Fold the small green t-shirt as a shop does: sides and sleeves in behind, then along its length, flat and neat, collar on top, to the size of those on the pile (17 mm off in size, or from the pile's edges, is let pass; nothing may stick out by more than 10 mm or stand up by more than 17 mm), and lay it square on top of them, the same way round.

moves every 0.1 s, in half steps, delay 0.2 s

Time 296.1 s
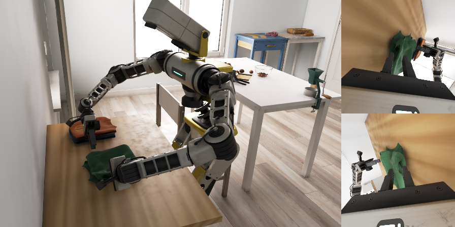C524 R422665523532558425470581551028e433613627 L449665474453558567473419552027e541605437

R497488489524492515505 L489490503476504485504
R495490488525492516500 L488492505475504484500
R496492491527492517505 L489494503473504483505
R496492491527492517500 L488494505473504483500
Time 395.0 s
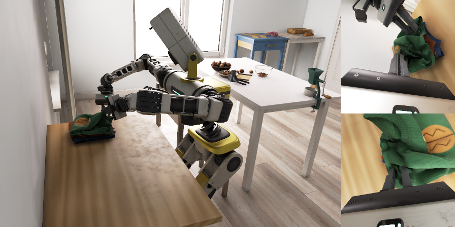C524 R421665593504579439400500493022e470606675 L424644570430547553538588472003e486592478

R498452522 L498494498504500498500
R494446529 L496488496508498495500e504490500
R492458523498498500500 L492484497509496493500e506486498
R489476515494498500500 L492484497511496491500
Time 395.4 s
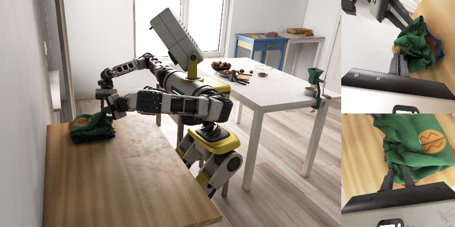C524 R421655597504579439400500493026e474605676 L423642570430547554539588474003e487591477

R487484513492498501500 L490482495511498491500
R485482513492496499503 L490480495511498491500
R483480515492496499500 L490478497513496489500
R481478516490496501500 L488476495515496489500
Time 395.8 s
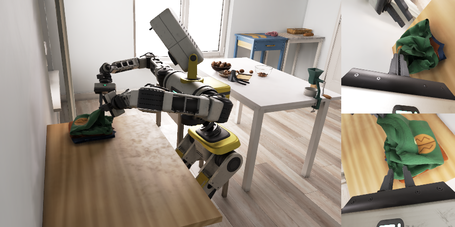C524 R418650601506575435400500491029e475606677 L421638569432547556546587483003e488589476

R481478516488496501500 L488474495517496489500
R479478514488496501500 L488476495517496489500
R479478512488496501500 L488476495515496489500
R479478512488496499500 L487474493517496487500
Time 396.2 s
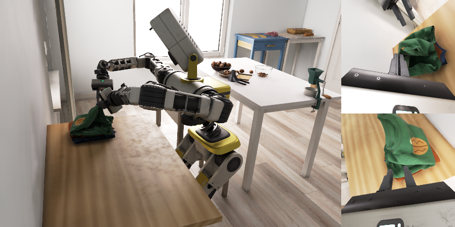C524 R414645604507570429401498488029e474606676 L419633568434546560554584495003e489586475

R477480512488496499500 L487474493519494482500
R477480510486496501500 L488476495520492480500
R477482508486496501500 L488476497520492480500e510454523
R476484506486496501503 L488476497520492480500
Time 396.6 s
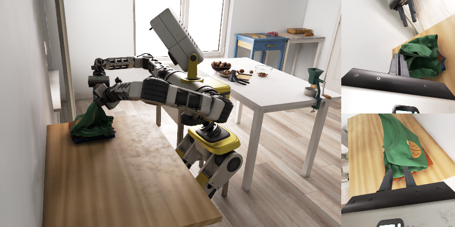C524 R409640606510562422401497485029e471607675 L416627567437545563564576509003e491580477

R476484504486496499500 L488476497518492480500
R476484504486498499500 L488478495519492482500
R478486504486498501500 L488476495519492482500
R480488502486498501500 L488478495517494483500
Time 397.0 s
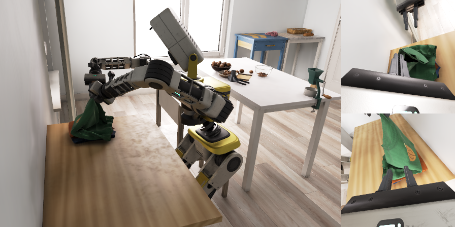C524 R403637608512553416402495483032e466608673 L413622566440544567573564523003e495566487

R480490500488498501500 L490480497515494485500
R480492500490498501500 L492484497515494487500e503496508
R484494499490496501500 L492484497513494489500e500502498
R488496499492498501500 L494488498511496489500e500500502
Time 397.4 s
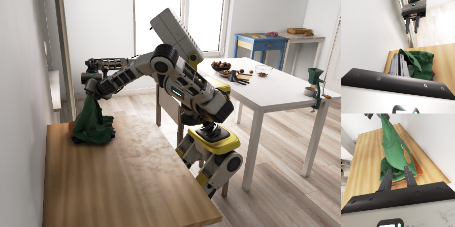C524 R399634608513546412402493481032e462609671 L411618565442543569579551534003e498560496

R494498498 L496492498e500498502
R498498500 L500498500502500498500
L500500500
hold
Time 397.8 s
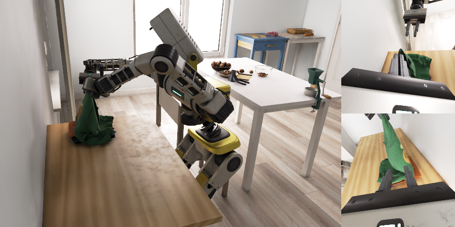C524 R397634608514542411402492481032e461609670 L410616565443542570581545538003e498559496

hold
hold
hold
hold
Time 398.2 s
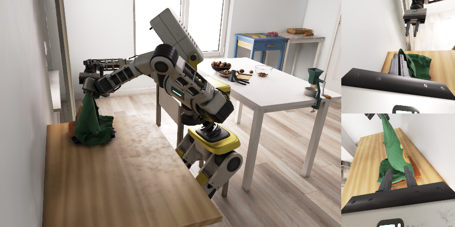C524 R397634608514543411402492481032e461609670 L410616565443542570581545538003e498559496

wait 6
R500494500 L500494500
R500480500e498482498 L500480500e500482500
R500464500e498464498 L500464500e500464498
R500454500e498456498 L500452498e502454502
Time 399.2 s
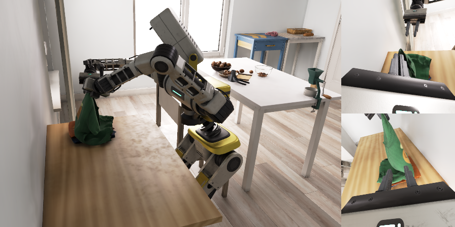C524 R397633608514543411402492481032e461608670 L410615565443543570581545538003e498558497

R500450500e498458498 L500448500e504452506
R500454500e498460498 L500454500e502456504
R500458500e498460498 L500460500e500460500
R500460500e498460500 L500462500e500460498
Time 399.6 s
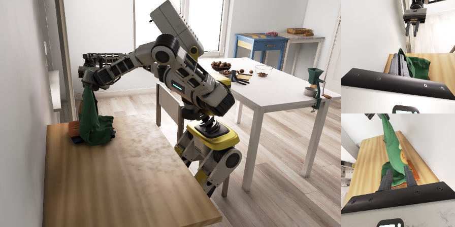C524 R397622608514543411402492481032e460598670 L410604565443543570581545538003e499547497

R500462500e498460500 L500462500e500460498
R500462500e498460500 L500460500e500460498
R500466500e500460500 L500464500e498464496
R500478500e500466500 L500476500e493474491
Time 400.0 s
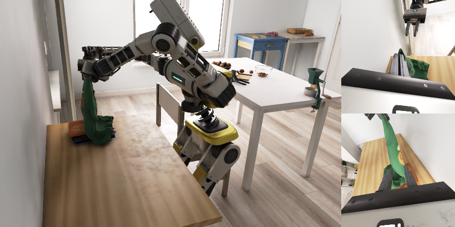C524 R397613608514543411402492481032e460589670 L410596565443543570581545538003e499539497

Re498482500 Le493488493
R500498500
R500496500 L500498500
R500494500 L500494500
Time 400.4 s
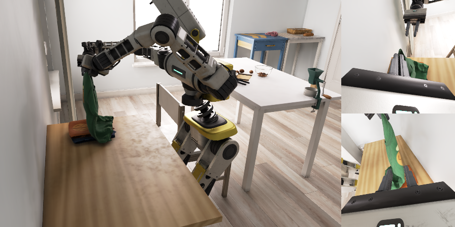C524 R397609608514543411402492481032e460585670 L410592565443543570581545538003e498535496

R500494500e498494498 L500492500e500492500
R500492500e498490498 L500492500e500490498
R500490500e498490500 L500492500e500490498
R500492500e498492500 L500492500e500492500
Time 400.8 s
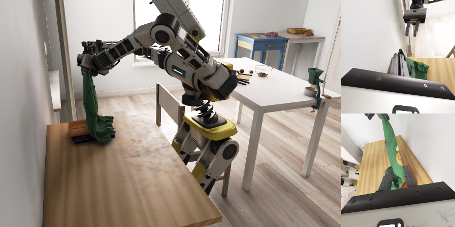C524 R397608608514543411402492481032e460584670 L410590565443543570581545538003e498534496

R500492500e498490500 L500490500e500490500
R500492500e498490500 L500490500e500490500
R500490500e500492500 L500490500e500492500
R500492500e500492500 L500492500e500492500
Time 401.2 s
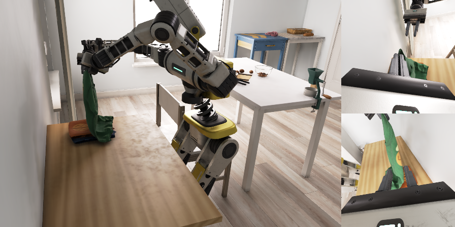C524 R397606608514543411402492481032e460582670 L410589565443543570581545538003e498532496

R500492500e500492500 L500492500e500492500
R500494500e500494500 L500494500e500494500
R500494500e500496500 L500494500e500496500
Re500496500 Le500496500
